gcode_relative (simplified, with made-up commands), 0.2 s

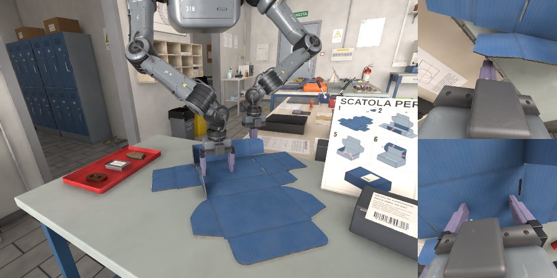R 405 -52 15, 0 0 -100, 2 -100 0, 94. L 234 160 42, 0 0 -100, 2 -100 0, 0. Base. Camera 1039 -203 377, -92 18 -35, 20 98 -4

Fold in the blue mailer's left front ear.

T1 G91 G1 X0.0 Y0.0 Z-2.0
T2 G91 G1 X17.2 Y3.6 Z-13.1
